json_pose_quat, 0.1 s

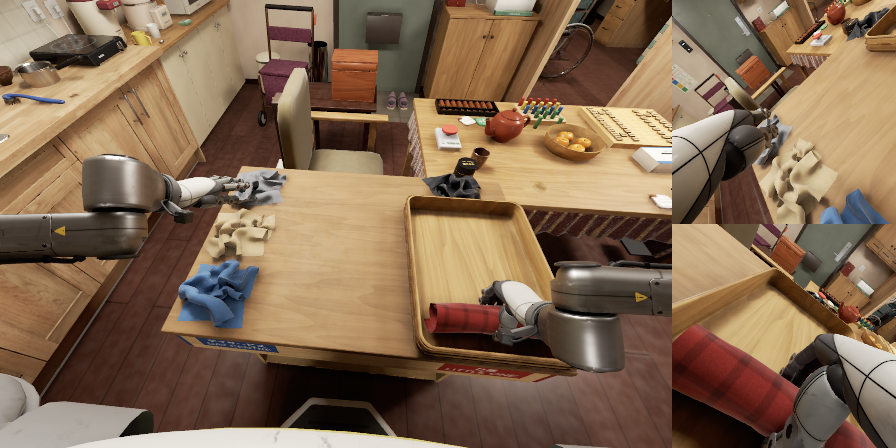R 381 -323 40, 0 0 -100, 100 -4 0, 51, tips 11 5 134, 25 72 136, 7 71 136, -11 73 132. L 500 289 173, 1 0 -100, -97 26 -1, 39, tips 30 -105 101, 29 -155 105, 5 -166 110, -19 -156 105. Base. Camera 130 5 642, 63 4 -77, 7 -100 0
{"right": {"position": [0.381, -0.323, 0.040], "rotation": [0.002, 0.720, 0.694, -0.002], "gripper": 0.051, "thumb": [0.011, 0.005, 0.134], "index": [0.025, 0.072, 0.136], "middle": [0.007, 0.071, 0.136], "ring": [-0.011, 0.073, 0.132]}, "left": {"position": [0.500, 0.289, 0.173], "rotation": [0.002, -0.609, 0.794, -0.002], "gripper": 0.039, "thumb": [0.030, -0.105, 0.101], "index": [0.029, -0.155, 0.105], "middle": [0.005, -0.166, 0.110], "ring": [-0.019, -0.156, 0.105]}, "base": [0.000, 0.000, 0.000]}

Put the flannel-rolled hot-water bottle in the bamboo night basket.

{"right": {"position": [0.380, -0.323, 0.041], "rotation": [0.000, 0.720, 0.694, -0.001], "gripper": 0.036, "thumb": [0.014, 0.039, 0.130], "index": [0.023, 0.052, 0.130], "middle": [0.007, 0.060, 0.132], "ring": [-0.011, 0.066, 0.130]}, "left": {"rotation": [0.002, -0.608, 0.794, -0.003], "gripper": 0.040, "thumb": [0.030, -0.104, 0.101]}}
